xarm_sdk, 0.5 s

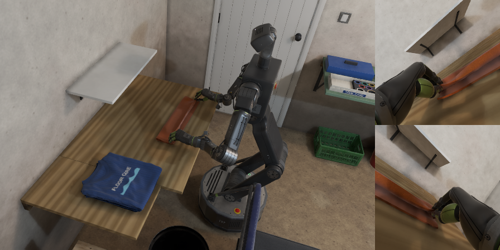R 428 -170 37, 74 -1 -67, 67 1 74, 0, tips 16 39 125, 22 53 126, 3 49 126, -12 47 121, -28 49 109. L 415 284 35, 73 2 -68, -68 0 -73, 0, tips 15 -41 125, 22 -54 127, 3 -50 125, -13 -47 122, -28 -49 110. Base. Camera -105 1557 1327, 24 -72 -65, -92 -38 7
right.set_servo_cartesian([428.1, -170.3, 36.6, 132.3, 0.6, 90.0])
right.set_gripper_position(0)
right.move_thumb(16.0, 39.3, 124.8)
right.move_index(21.7, 52.6, 126.4)
right.move_middle(2.9, 48.7, 126.0)
right.move_ring(-12.5, 46.6, 121.2)
right.move_little(-27.9, 49.4, 109.1)
left.set_servo_cartesian([414.5, 284.2, 35.1, -132.9, 0.8, -89.5])
left.set_gripper_position(0)
left.move_thumb(14.8, -41.0, 124.5)
left.move_index(22.1, -54.1, 126.8)
left.move_middle(2.9, -50.1, 125.4)
left.move_ring(-13.0, -47.1, 121.9)
left.move_little(-27.8, -49.3, 109.5)
base.move(0.0, 0.0, 0.0)

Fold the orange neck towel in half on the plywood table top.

right.set_servo_cartesian([423.1, -170.1, 31.1, 129.2, 0.2, 90.0])
right.move_thumb(22.1, 85.1, 96.7)
right.move_index(17.9, 22.4, 110.3)
right.move_middle(5.7, 34.8, 117.7)
right.move_ring(-12.5, 46.5, 121.1)
right.move_little(-27.8, 50.1, 109.1)
left.set_servo_cartesian([408.9, 284.1, 28.4, -129.6, 0.6, -90.0])
left.move_thumb(21.4, -85.4, 96.4)
left.move_index(17.8, -24.6, 111.9)
left.move_middle(5.4, -36.8, 117.6)
left.move_ring(-13.0, -47.0, 121.9)
left.move_little(-27.7, -50.0, 109.5)
base.move(0.1, 0.1, 0.0)
